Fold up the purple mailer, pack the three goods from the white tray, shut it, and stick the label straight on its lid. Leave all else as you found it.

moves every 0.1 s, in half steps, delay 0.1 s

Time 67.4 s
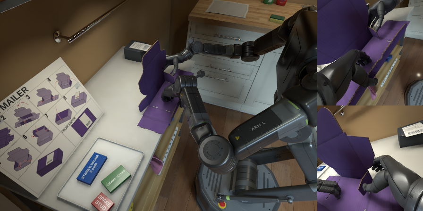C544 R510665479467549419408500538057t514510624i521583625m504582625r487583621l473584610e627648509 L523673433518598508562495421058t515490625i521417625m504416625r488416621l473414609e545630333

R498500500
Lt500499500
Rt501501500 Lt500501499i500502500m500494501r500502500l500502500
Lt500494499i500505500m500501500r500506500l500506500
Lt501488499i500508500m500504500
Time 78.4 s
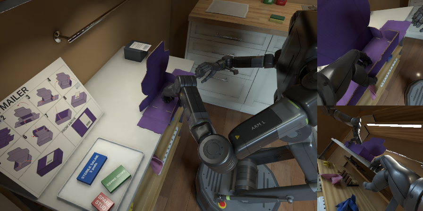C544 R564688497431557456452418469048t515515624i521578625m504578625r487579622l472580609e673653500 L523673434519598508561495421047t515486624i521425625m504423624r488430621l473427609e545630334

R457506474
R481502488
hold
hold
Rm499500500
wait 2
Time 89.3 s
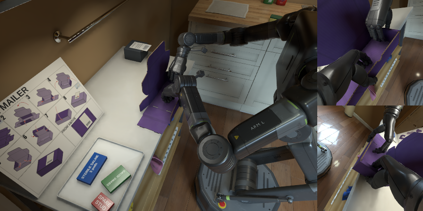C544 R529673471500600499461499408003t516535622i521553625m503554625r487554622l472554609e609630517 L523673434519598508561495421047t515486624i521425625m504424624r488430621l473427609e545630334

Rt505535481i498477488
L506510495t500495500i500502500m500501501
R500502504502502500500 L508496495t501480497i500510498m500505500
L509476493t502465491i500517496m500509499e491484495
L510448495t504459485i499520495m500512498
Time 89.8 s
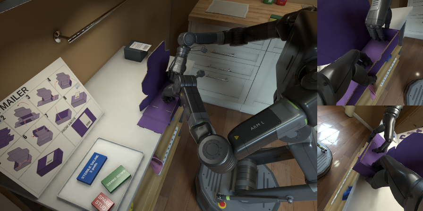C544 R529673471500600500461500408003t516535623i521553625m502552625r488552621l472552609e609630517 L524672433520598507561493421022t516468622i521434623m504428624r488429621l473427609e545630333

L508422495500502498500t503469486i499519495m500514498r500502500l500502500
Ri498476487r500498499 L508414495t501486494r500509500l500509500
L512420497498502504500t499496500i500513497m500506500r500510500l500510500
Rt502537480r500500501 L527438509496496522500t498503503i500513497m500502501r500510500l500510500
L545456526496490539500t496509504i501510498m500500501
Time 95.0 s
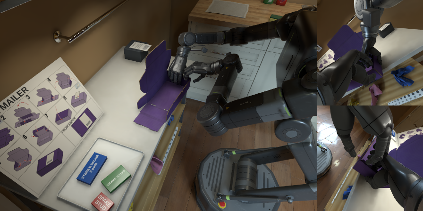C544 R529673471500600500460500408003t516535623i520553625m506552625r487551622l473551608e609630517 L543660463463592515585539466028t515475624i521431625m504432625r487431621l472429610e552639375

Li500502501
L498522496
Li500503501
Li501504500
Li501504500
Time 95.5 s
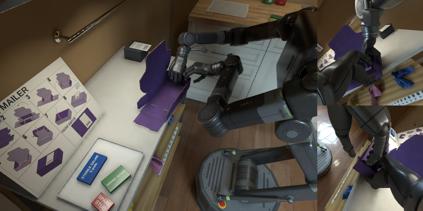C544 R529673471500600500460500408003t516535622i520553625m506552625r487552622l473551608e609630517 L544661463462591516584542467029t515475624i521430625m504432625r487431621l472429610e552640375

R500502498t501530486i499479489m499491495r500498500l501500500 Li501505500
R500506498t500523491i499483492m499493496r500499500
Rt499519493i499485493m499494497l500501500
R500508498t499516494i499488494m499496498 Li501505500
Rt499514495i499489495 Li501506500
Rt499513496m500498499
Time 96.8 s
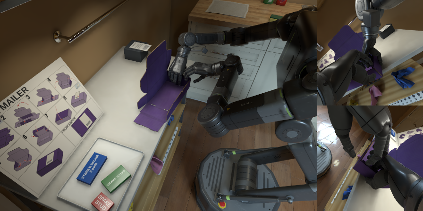C544 R529673471499600500460500408005t515533623i521552625m504553625r487551622l473552609e609630517 L544661463462591517584542467028t515475624i521431626m504432625r487431621l472429610e552640375

R500504500t500499500i500501500m500501500r500502501 L498520498t500514500i500490499m500486500r500487500l501490500
R500500500t500499500i500502500r500502500l500502500 L496508498t500517500i501482500m500484500r500485500l500484499
R500494500500504498500t500499500i500502500m500502500r500503500l500503500 L494490497t500518500i501475500m500483500r500483500l500484497
R504480504500514500500t500498500i500503500m500503500r500503500l500504500 L495472494t500518500i501475499m500480500r500482500l500484495e488484505
R512464503500522500500t500494500i500507500m500508500r501507500l500507500 L501458488t500515500i500485500m499477499
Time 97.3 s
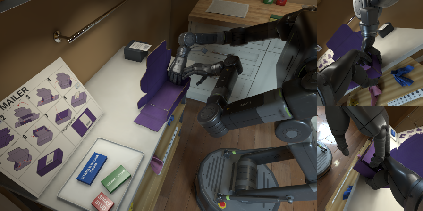C544 R529674471500600500459500409008t515531623i521555625m504554625r487553623l473554609e609630517 L544662463463592515585540466064t515494624i522412625m505416625r487413622l472409609e552640375

R514444503500520502500t500488501i500515500m500514500r500518500l500513500 L511458467i499496501m499475498r500491500l500493497
R512430501498512504500t500484501i500519500m500515500r500521499l500519500 L515466442i499500501m498477497l499496498
R506424501497506506500t500484501i500518500m500516500r500520498l498520500 L503476431500502498500m497481496
R506426503494504505500t500491500i500513500m500513500r500510499l500513500 L490484437497508494500m498494499
R520442518492508503500t500498500i500506500r500505499l500507500 L470488443493522487500m500507502e468476417
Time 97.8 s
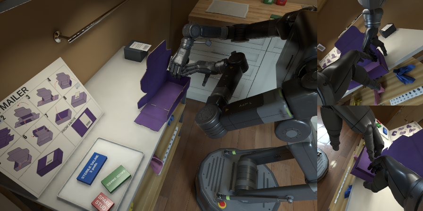C544 R531661472500600498448498415044t515514624i521575625m504572625r487576622l472575610e612626521 L546654455464592515585539465096t515509624i521398625m504388623r487398622l472400604e550639370

R540464536488510499500t500502500 L459490446486536479500i500499500m501511502e460458399
R559480553485514495500 L453490448483546473500e459444389
R568484560483516492500 L453490454481552472500m500504501
R562488556485522489500i500499500 L454492462482556476500
R543490546487526487500 L455494472482558480500m500501500
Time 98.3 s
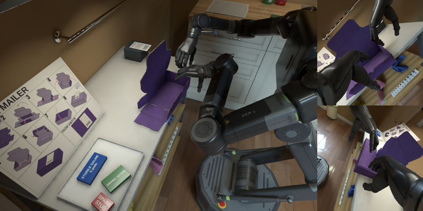C544 R542651482501599487439491421052t515513624i521581625m504580625r487581621l472583610e628623531 L536652442487599511573517434096t515509624i521398625m504397625r487397622l472399604e540626343

R516492537491538487500 L454498484485558489500
R491492535492550485500 L451498495486560497500
R473494535494558484500 L448502507488560503500
R465494535494560484500 L445506513491560507500
R463496536492560485500 L449510517495554507500
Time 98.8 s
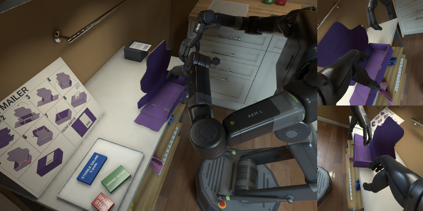C544 R543650492506597478413494450052t515513624i521580625m504580625r487581621l472583610e633621533 L525652440495600501533503406096t515509624i521398625m504398625r487397622l472399604e536615338

R461496536488558483500 L457514514495546507500
R465498534479554486500 L475524508496528504500
R469500533467552491500e504502500 L490534503
R473500531460548498500e516510498 L500548498
R471500531456546502500 L502556498500498502500
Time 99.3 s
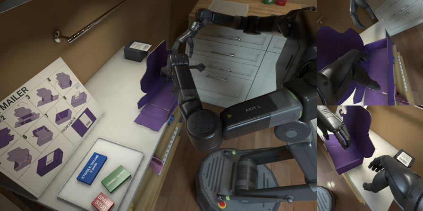C544 R534650500503591459400501494052t515513624i521580625m504580625r487581621l472583610e633621533 L517658442492600500507501400096t515509624i521398625m504398625r487397622l472399604e536616342

R463502530454544506500 L502558498500494502500
R452504527457544508500 L500554498500490500500
R437506518459542510500 L498542500502476500500
R427506509461540512500 L496532500502462500500
R429506495467534513500 L498522500500462500500
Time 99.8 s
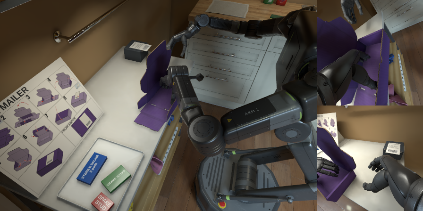C544 R521650505478570432405500530052t515513624i521580625m504580625r487581621l472583610e632629528 L517671443492600499518501402096t515509624i521398625m504398625r487397622l472399604e539622342

R442504485475526510500 L498520500500470500500
R455502474483518508500 L500518500500482502500e505510506
R463500471489512507500 L502516500500488502500
R478500476494506505500 L502514496
Lm499499501
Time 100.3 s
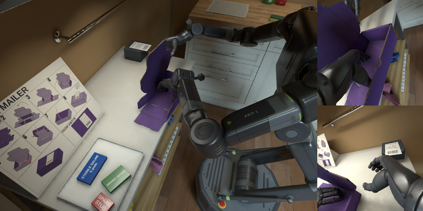C544 R508651501461555426411500546052t515513624i521580625m504580625r487581621l472583610e626634522 L516674443491600499537502407096t513510624i521398625m505399625r487397622l472399604e540625344

Lt503499501
Lt504499501
Lt504498501m499498501
R495498490498500502500
R490500475494498505500 Lt505498501m498498501
R493500465492498505500
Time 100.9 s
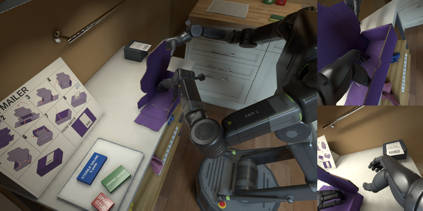C544 R507651499460553425412500547052t515513624i521580625m504580625r487581621l472583610e625635521 L516674443491600499537502407096t513509624i521398625m505399625r487397622l472399604e540625343

R505500467494498503500 Lm498497501
R522500474 Lt506498501
R538502474t501500500
R542506472 Lt506497501
R535510468
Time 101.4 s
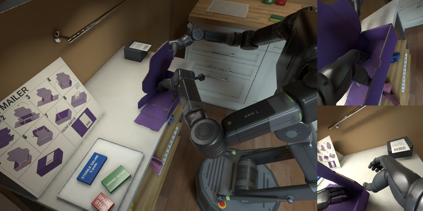C544 R510651493460550423411500546051t514514624i521580625m504580625r487581621l472583610e629637521 L516674443490600499537503407096t514510624i521398625m504397625r487397622l472399604e540625343

R523508468t501496500e522504504
R515504466 Lt502495501i500502500m500501500
R505502467t500493500 Lt501492502i500504501m500503500
R497498466t500492501 Lt501493502i500503501m500502500
R487494467t500491501 Lt501495502i500501501
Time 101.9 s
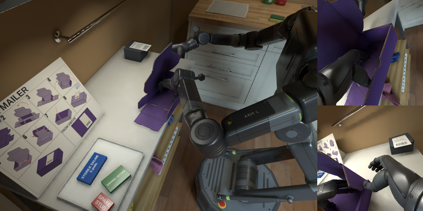C544 R515652487460550423411500546047t515518624i521580625m504580625r487581621l472583610e634638522 L516674443491600499537502407096t514510624i521399625m504397625r487397622l472399604e540625343

R481490470 Lt502496501
R482490478t501494500 Li500499500
R489494487t502496500 Li500499500
hold
Rt503499500
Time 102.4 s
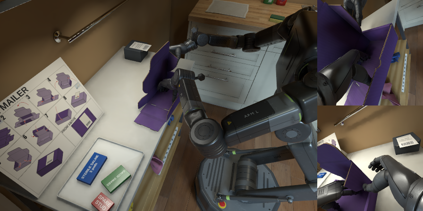C544 R512651481461550423411500545055t513510624i521580625m504580625r487581621l472583610e630640520 L516674443491600499537502407095t513509624i521399626m504397625r487397622l472399604e540625343

Rt503500500
R497498494t502502500i500497500m500498500r500497500l500499500
R496502484t501505500i500495500m500495500r500495500l500497500
R495504472t501506500i500495500 Lm500501501
R493506471t501506500i500495500m500495500r500495500l500497500 Lt502497501
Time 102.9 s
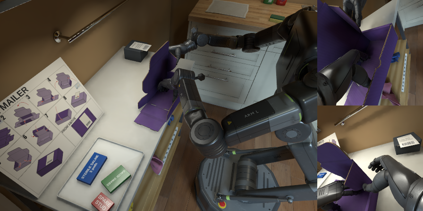C544 R512651480461550423411500545050t514512624i521576625m504577625r487577621l472581610e629641519 L516674443491600498538502407096t513509624i521399626m504397625r487397622l472399604e540625344

R489504473t501505500i500495500m500496500r500495500l500497500
R488502479t501500500i500495500m500496500r500495500l500497500 Lt502498501
R489500485i500495500m500496500r500495500l500497500 Li500499500
R491500489i500495500m500496500r500495500l500497500
R493500491i500495500m500496500r500495500l500497500 Lt502497501
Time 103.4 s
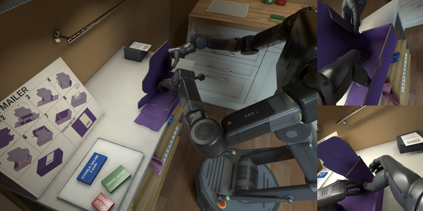C544 R510652475461550423411500545040t514515624i521569625m504571625r487570621l472576610e627642516 L516674443491600499538502407096t513509624i521399626m504397625r487397622l472399604e540625343

Ri500495500m500496500r500495500l500497500 Lt502496501i500501500
R496498496i500495500m500496500r500495500l500496500
R496498496i500495500m500496500r500495500l500496500 Lt502497501i500501500
R495498494i500495500m500496500r500495500l500496500 Li500499500
R497498494i500495500m500496500r500495500l500495500 Lt502498501
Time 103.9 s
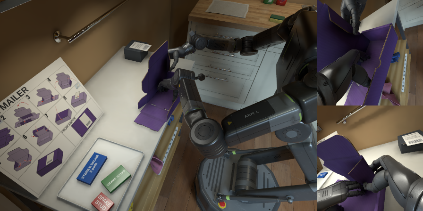C544 R509652474461550423411500545034t514514624i521562625m504565625r487563621l472571610e626642516 L516674443491600499538502407096t513509624i521399625m504397625r487397622l472399604e540625343

Ri500495500m500496500r500495500l500495500
Ri500494500m500496500r500495500l500494500
R498500496i500494500m500496500r500495500l500494500 Lt502496501i500501500m500502500
R498500498498500496500i500495499m500495500r500495500l500494500 Lt502493502i500502501
R496500498495500492500i500499499m500495500l500494500 Lt502494502
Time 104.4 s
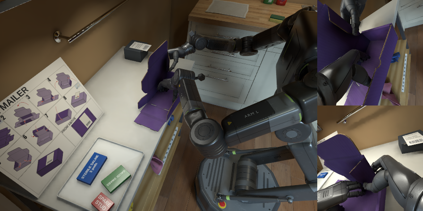C544 R509652474461550423411500546027t514514624i521554626m504559625r487555622l472563610e626643515 L516674443491600499538502407096t513509624i521399626m504397625r487397622l472399604e540625343

R492500501490500483500m500495500r501500500l500494500 Lt502495502m500502501
R488500501485500473500m500495500l500494499 Lt502496501i500501500
R484500506482500464500t502511500i500497500m500500499r500498499l500493499 Lt502497501
R483500508480500460500t502519498i499493498m501499499r500498499 Lt502498501i500500501m500501501
R486500505485500471500t503525496i499490496m501498498r500497499
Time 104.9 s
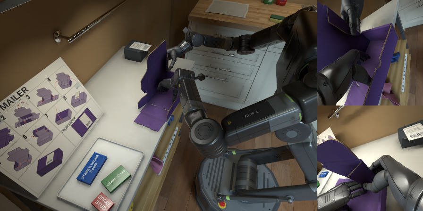C544 R507652474471549418413522544021t514516624i521552625m504553625r487553622l472552609e618639515 L516674443491600499538502407096t513509624i521399625m504397625r487397622l472399604e540625344

Rt502522495i499492496l501499500
Rt502518495i499492497m500494498l502499500 Lt502496501
Rt501515496i499491497r500497499l502498499 Lt502495501i500501500m500502500
Rt501515496i499490497m500494499l502497499 Lt502493502
R506498497507500509500t501508498i500495498m500498499r500498499l501499500 Lt502494502
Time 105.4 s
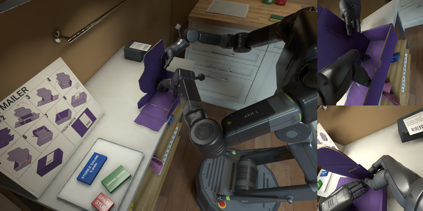C544 R506652475475547415415532543004t515529623i519546624m504549624r487552622l472551609e616638515 L516674443491600499538502407096t513509624i521400626m504397625r487397622l472399604e540625344

R514496495517500531500t500501500i501501500m500501500r500501500l500501500 Lt502495502i500499500
R522494494522500542500t501500500i501504501m500503500r500502500l500502500 Lt502496501m500501501
R526494496520502542500t501500499i501505500m500504500r500503500l500503500 Lt501497501
R522496502515502529500t500500499i501507501m500504500r500503500l500504500 Lt502496501
R519498506508500515500t500499499i500503499m500503500r500504500l500504500
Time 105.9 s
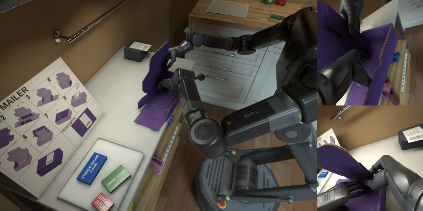C544 R509651474462550422411504546011t515525624i520550625m504552624r487554621l472553609e626642515 L516674443491600498538502407096t513509624i521399626m504397625r487397622l472399604e540625344

R517498510t500494500i500515500m500514500r500513500l500510500 Lt502497501
R517498514t500487500i500522498m500522500r500518500l500520500
R516498517t500481500i501528497m500524500r500520500l500521501 Lt502498501
R514498519t501476500i501523500m500520501r501514501l500522500e516486517 Li500499500
R512498519t500480500i500518502m500517501r500519500l501517499 Lt502496501i500501500
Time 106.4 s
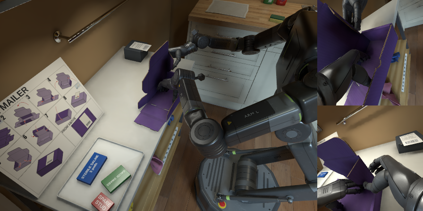C544 R513651478461550423411500545055t515508624i521578623m504578625r487576621l471576610e630641518 L516674443491600499538502407096t513509624i521399626m504397625r487397622l472399604e540625344

R510498521t500486500i500515502m500516501r500518500l501515497 Lt502495501
R509498529t500490499i500514501m500517500r500518499l501513495 Lt502494501i500501500
R510498541t500495499i500510500r500512500l500511495 Lt502495502
R513498553t500499500r500508500 Lt502496502i500499500
R521498556502500498500t500502501
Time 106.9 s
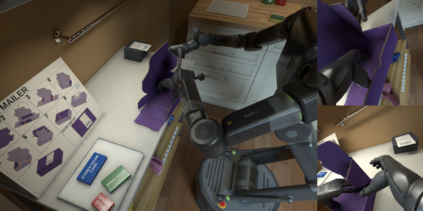C544 R516651485461550423411500545096t515488623i521602625m504602625r487601622l472599605e634637522 L516674443491600499538502407095t513509624i521401626m504397625r487397622l472399604e540625344

R540496544510496495500t500503501 Lt502497501i500498500
R564492520521490490500 Lt502495502i500501500
R589486487533484487500
R609484461542480482500
R596486457537482484500 Li500499500
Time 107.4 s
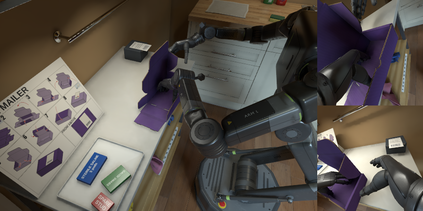C544 R530650491469564429408499539096t515491624i521603625m504603625r487603622l472601604e646628531 L516674443491600499538502407094t513509624i521401626m504397625r487397622l472399604e540625344

R556490473521488490500
R519498488
R500500498 Lt502495501i500501500m500503500
hold
hold
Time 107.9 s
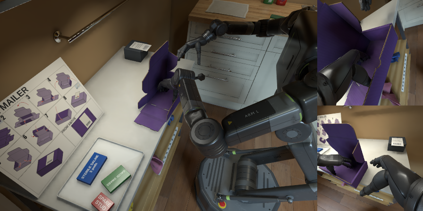C544 R541649487478574437406500533096t515491624i521603625m504603625r487603622l472601604e649624533 L516674443491600498538502407095t513509624i521399626m504397625r487397622l472399604e540625344

Lt502496502m500502501
R498498496 Lt502496501i501500500
Lt502497501
Lt502498501m500501501
R500498498
